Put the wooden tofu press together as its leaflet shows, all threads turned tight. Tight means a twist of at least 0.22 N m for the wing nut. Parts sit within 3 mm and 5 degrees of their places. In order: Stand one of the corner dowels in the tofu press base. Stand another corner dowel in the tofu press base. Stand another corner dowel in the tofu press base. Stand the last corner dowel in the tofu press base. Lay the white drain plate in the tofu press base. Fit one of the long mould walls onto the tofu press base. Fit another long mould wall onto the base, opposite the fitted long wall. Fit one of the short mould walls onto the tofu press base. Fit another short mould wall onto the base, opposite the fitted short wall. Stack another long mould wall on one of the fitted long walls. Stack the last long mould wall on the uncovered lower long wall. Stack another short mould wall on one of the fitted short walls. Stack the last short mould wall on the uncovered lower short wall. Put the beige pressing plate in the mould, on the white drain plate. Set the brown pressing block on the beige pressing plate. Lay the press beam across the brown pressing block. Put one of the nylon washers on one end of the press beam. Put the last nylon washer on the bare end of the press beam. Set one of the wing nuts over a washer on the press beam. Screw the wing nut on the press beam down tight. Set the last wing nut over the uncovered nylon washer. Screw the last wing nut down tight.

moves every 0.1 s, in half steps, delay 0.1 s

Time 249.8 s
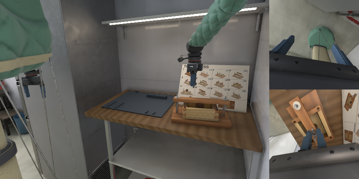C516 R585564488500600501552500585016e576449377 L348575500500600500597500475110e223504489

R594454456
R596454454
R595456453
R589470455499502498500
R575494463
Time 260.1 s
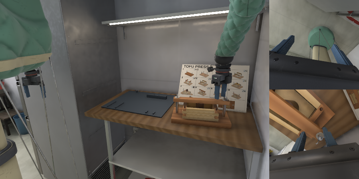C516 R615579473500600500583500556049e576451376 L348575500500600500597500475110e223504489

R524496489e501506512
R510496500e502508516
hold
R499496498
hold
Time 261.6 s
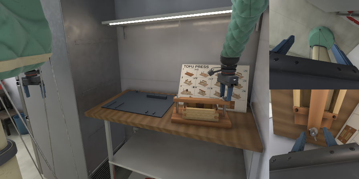C516 R620580471500600501490499600050e576452377 L348575500500600500597500475110e223504489

hold
R499496498500500500460
R499496498500500500460
R497496500499500498460
R497496500499500498477
hold
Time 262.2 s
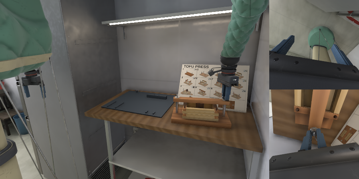C516 R620580471500600500490500600016e576452377 L348575500500600500597500475110e223504489

hold
R496496501501520502500
R496496501503558500500
R497494500502586499500
R498494501500594500500
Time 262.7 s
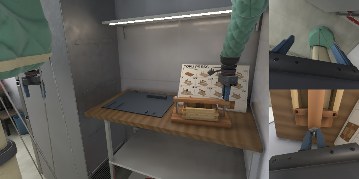C516 R620580471500600500509500600015e576452377 L348575500500600500597500475110e223504489

R497494502500598500500
R497494502500598500500
R496494501503596500500
R497494500503594500500
R497494500500598500500
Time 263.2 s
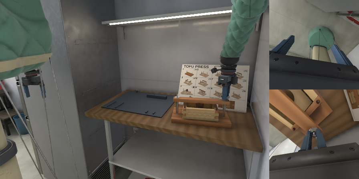C516 R620581471500600500581500558015e576452377 L348575500500600500597500475110e223504489

R497494500500596500500
R497494500500574500500
R497494500500538500500
hold
hold
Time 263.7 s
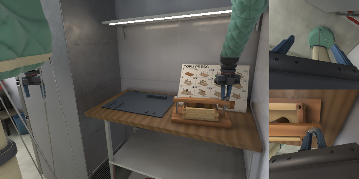C516 R620580471500600500600500494016e576452377 L348575500500600500597500475110e222504489

R497494500500504500514
hold
hold
hold
R498492497
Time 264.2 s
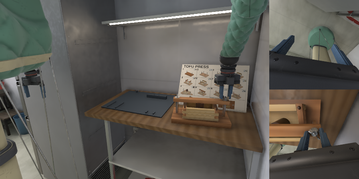C516 R620580472500600500600500492030e576452377 L347575500500600500597500475110e222504489

R498470497
R494446505502498499500
R471452532502494499500
R447474559500490500500
R431500578498488501500e504536548
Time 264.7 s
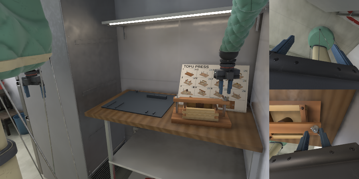C516 R618573474501600501600499494030e576449375 L348575500500600500597500475110e222504489

R432510582500488500500
R427514589500486500500
R428516583500486500500
R428514580500486500500
R430512579500488500500
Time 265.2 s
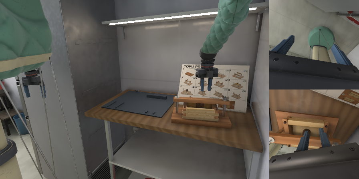C516 R600576496500600500600500506030e576459387 L348575500500600500597500475110e223504489

R428514580500488500500
R429514582502486499500
R430514583502486499500
R429514582500486500500e485546579
R428514583500486500500e483542586
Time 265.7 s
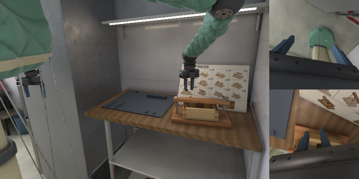C516 R581581520500600500598500519030e574473407 L347575500500600500597500475110e223504489

R431512581500488500500e479544581
R429514582500488500500e474548581
R431514581502488499500e472546585
R431512581502486499500e468542587
R428514583500486500500e464542591
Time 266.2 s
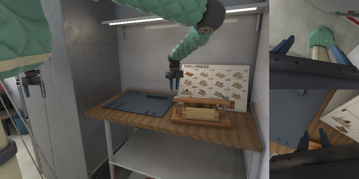C516 R565585540500600500596500529030e569481422 L348575500500600500597500475110e223504489

R431512581500488500500e461538590
R428514580502486499500
R429512582502486499500
R431514581500488500500
R430514579500488500500
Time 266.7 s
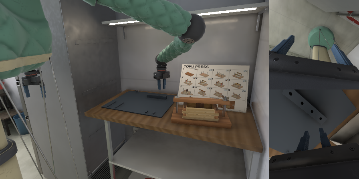C516 R546590562500600500591500541030e560490444 L348575500500600500597500475110e223504489

R428514580502486499500
R432512579502486499500e436522594
R428514583502486499500e429520597
R432512582500488500500e422522595
R432514579500488500500e416522594
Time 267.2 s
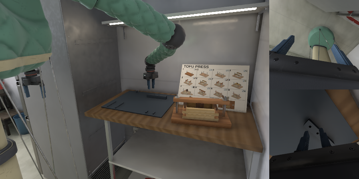C516 R528594584500600500586500552030e546496466 L347575500500600500597500475110e223504489

R431514581502488499500
R428514580502486499500
R429514582502486499500
R434512581502488499500
R444516565502490499500
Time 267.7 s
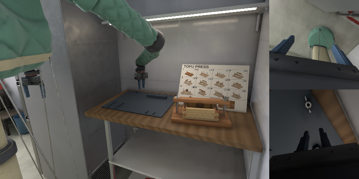C516 R510599606500600500579500562030e525500487 L347575500500600500597500475110e223504489

R458514547502492499500
R478508524500494500500
hold
hold
R502496496
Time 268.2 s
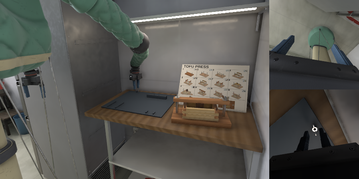C516 R500602618500600499574500567030e509502499 L347575500500600500597500475110e223504489

R500500497
R502512499502502499500
R503528498503504500500
R502536496
R501534494
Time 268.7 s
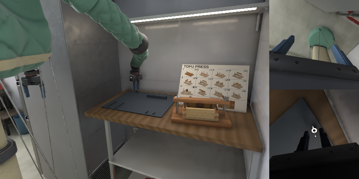C516 R500607618500600501576500565030e505504499 L347575500500600500597500475110e223504489

R502518496
hold
hold
hold
R499496496500500500470
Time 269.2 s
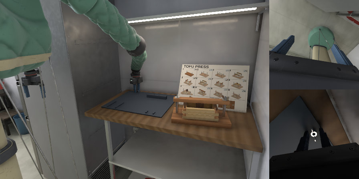C516 R501611618500600501576500565030e504505500 L347575500500600500597500475110e223504489

hold
hold
hold
R502492493
R508474481e514488499
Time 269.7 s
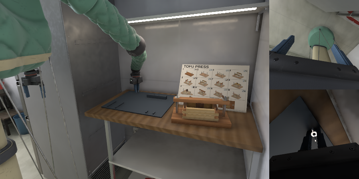C516 R500611618500600501576500565016e504505500 L347575500500600500597500475110e223504489

R518456464
R535452433
R542464407
R550470394
R550470394
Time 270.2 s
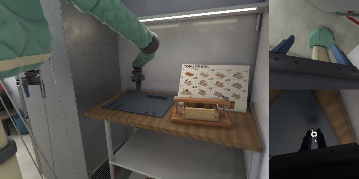C516 R506603606501600501576499565016e524502487 L347575500500600500597500475110e223504489

R550472394e578482420
R548472395498498501500
R550470394
R547472396
R548472395
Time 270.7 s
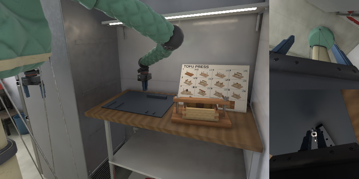C516 R519595578500600501575499566016e548496462 L347575500500600500597500475110e223504489

R550472394
R549470397e549466420
R550472394e546462419
R547470396
R547470394498498501500
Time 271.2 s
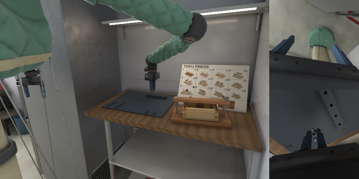C516 R532589552500600501575499566016e563487437 L347575500500600500597500475110e223504489

R547470396
R547472396
R547470396
R545470398
R547470396
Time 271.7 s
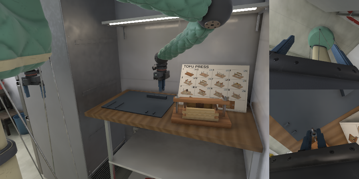C516 R544582524500600501574500567016e573475411 L348575500500600500597500475110e223504489

R543470399500498500500
R545470398
R545472400
R535486420
R523500445
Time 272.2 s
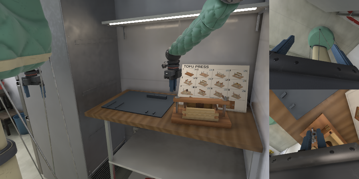C516 R557575497500600501574499567016e576459387 L348575500500600500597500475110e223504489

R511504472
R503500490
R499496498
hold
R498496497
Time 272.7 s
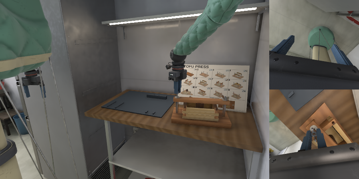C516 R561575490500600501574500567016e576455382 L348575500500600500597500475110e223504490

R496498495
R496502495
hold
hold
hold
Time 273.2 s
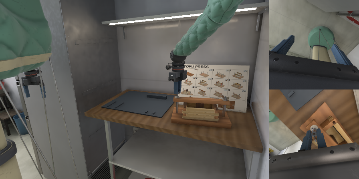C516 R561576490500600501574500567016e576455382 L348575500500600500597500475110e223504489

R499496498501500502500
R499498498
R499502498
R496506498
R496508498
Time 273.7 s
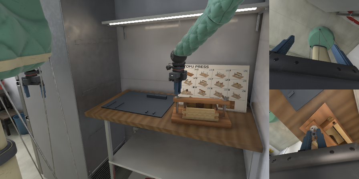C516 R561577490499600501574500567016e576455382 L348575500500600500597500475110e223504489

R499510498
R499510498
R497508500500508500500
R499504498500546500500
R499500498500578500500
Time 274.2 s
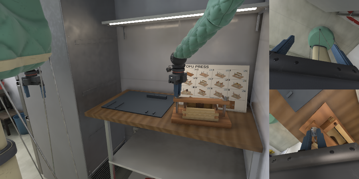C516 R561580490499600501578500563016e576457383 L347575500500600500597500475110e223504489

R499500498500562500500
hold
R499500498500506500500
hold
hold
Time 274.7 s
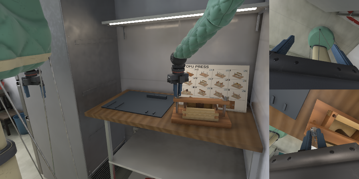C516 R561580490499600502595501532016e576457383 L348575500500600500597500475110e223504490

R499500498499500498534
hold
hold
hold
R497494502
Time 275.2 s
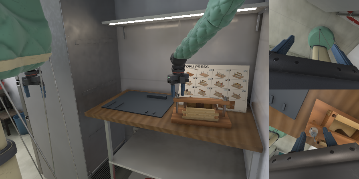C516 R561580490499600501595500532050e576457383 L348575500500600500597500475110e223504490

R503488523e501512527
R511482544499500498500e502516542
R524486545e500520540
R535494529
R542498506
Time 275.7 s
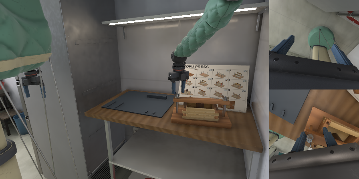C516 R565578498500600500595500532050e576459388 L347575500500600500597500475110e223504489

R545496483
R538496461
R521496449
R500496444
R481496449
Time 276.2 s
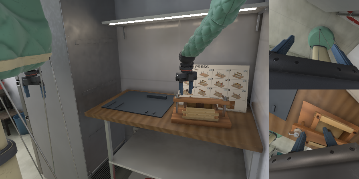C516 R573578491500600500595500532050e576456384 L348575500500600500597500475110e223504489

R463498468
R453498488
R450498513
R457498533
R474498548
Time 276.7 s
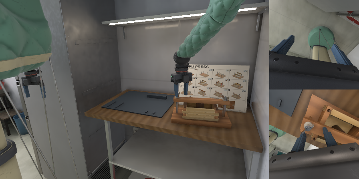C516 R563579489500600500595500532050e576456383 L347575500500600500597500475110e223504489

R493496553
R514496547
R533496530
R543496507
R546496485
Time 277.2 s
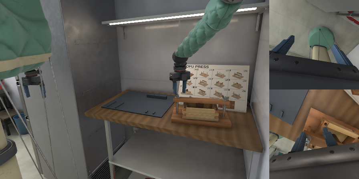C516 R567579499500600500595500532050e576460389 L348575500500600500597500475110e223504490

R538496461
R523496447
R500496444
R482496451
R464498470
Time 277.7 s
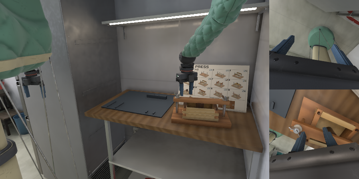C516 R572579487500600501595500532049e576454381 L348575499500600500597500475110e223504489

R452498486
R450498513
R458498534
R473498551
R493496553e501528547
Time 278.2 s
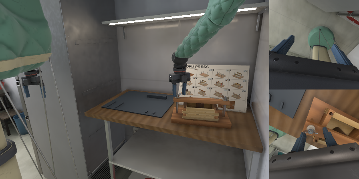C516 R562579491500600500595500532050e576458384 L348575500500600500597500475110e223504490

R515496546
R534494532
R542496506
R545496483
R539496462
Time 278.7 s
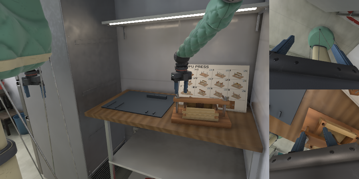C516 R569579498500600500595500532050e576460389 L348575500500600500597500475110e223504490

R524496449
R500498444
R480496450
R461498469
R452498489
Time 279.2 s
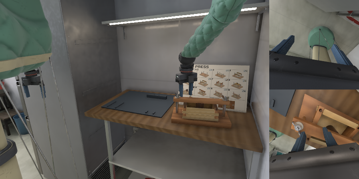C516 R571579486500600501595500532049e576454381 L348575499500600500597500475110e223504489

R450498513
R457498533
R476496548
R493496553
R515496546
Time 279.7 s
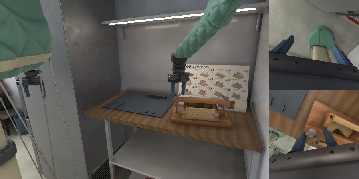C516 R562579493500600500595500532050e576458385 L348575500500600500597500475110e223504490

R533496530
R545496506
R546496485
R536496462
R523496447
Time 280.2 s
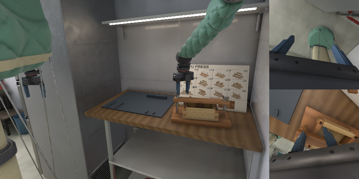C516 R571579497500600500595500532050e576460388 L348575500500600500597500475110e223504489

R502496443
R483496448
R463498468
R453498488
R451498515
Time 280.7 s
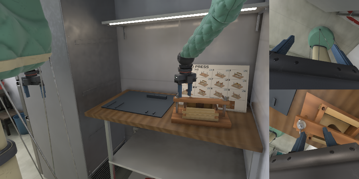C516 R569579486500600501595500532049e576454380 L347575499500600500597500475110e223504489

R457498530
R468496524
R478496507
hold
hold
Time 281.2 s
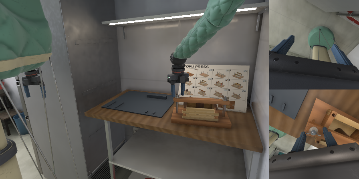C516 R561580490500600500595500532050e576457383 L348575500500600500597500475110e223504490

hold
hold
R497498500500464500500
R497498500500426500500
R497500500500410500500e501502512
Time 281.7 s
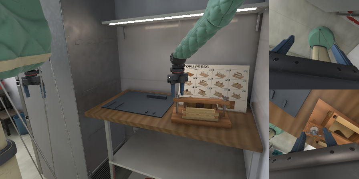C516 R561580490500600500583500556050e576457383 L348575500500600500597500475110e223504489

R499498498500412500500
R499498498502412499500
R498498497500418497500
R496498498499450498500
R497496500500480500500
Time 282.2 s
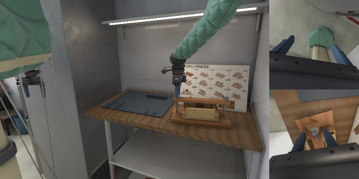C516 R561580490500600500529500596050e576457384 L348575500500600500597500475110e223504489

hold
hold
R496498498500502500460
R496498498500502500460
R499496498500500500460
R499496498
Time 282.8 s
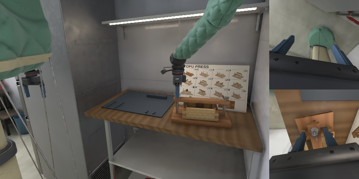C516 R561581490500600500526500597050e576457384 L348575500500600500597500475110e223504489

hold
hold
R497496500500500500460
R497496500500500500479
hold
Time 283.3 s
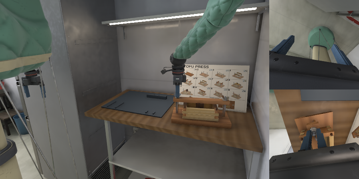C516 R561580490500600500526500597016e576457384 L348575500500600500597500475110e223504489

hold
R498496497500508500500
R498496497500546500500
R498496497500586500500
R499496498500606500500
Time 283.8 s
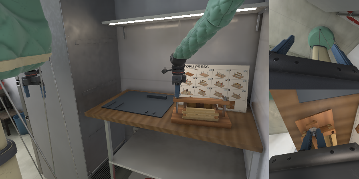C516 R561580490500600500546500589015e576457384 L348575500500600500597500475110e223504489

R499496498500612500500
R499496498500612500500
R499496498500610500500
R497496500500610500500e501500512
R498496501500604500500
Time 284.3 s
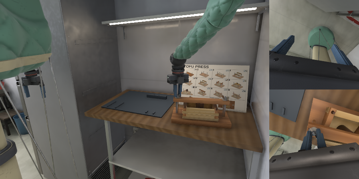C516 R561580489500600500600500509015e576458383 L347575500500600500597500475110e223504489

R500496500500568500500
R499496498
R499496498499508498500
hold
hold
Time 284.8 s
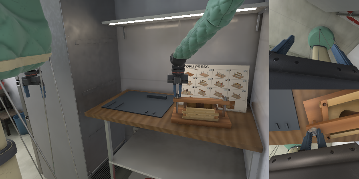C516 R561581490500600500595500470016e576457384 L348575500500600500597500475110e223504490

R499496498502502499521
hold
R499496498499504498500
hold
R496492498
R498472497
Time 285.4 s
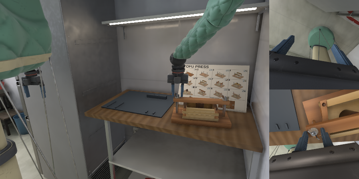C516 R561580490500600500595500469037e576457384 L348575500500600500597500475110e223504490

R495450496
R480432490
R463422481
R447424473
R440434468
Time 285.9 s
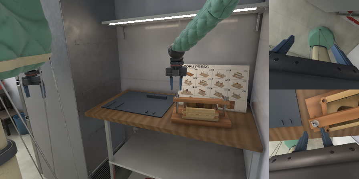C516 R557568488500600500595500469037e576451379 L348575500500600500597500475110e223504489

R444446470
R457458477
R475476487
R489490496
hold
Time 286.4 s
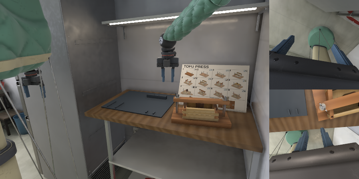C516 R545555482501600500595499469037e575444372 L347575500500600500597500475110e223504490

hold
hold
hold
hold
hold
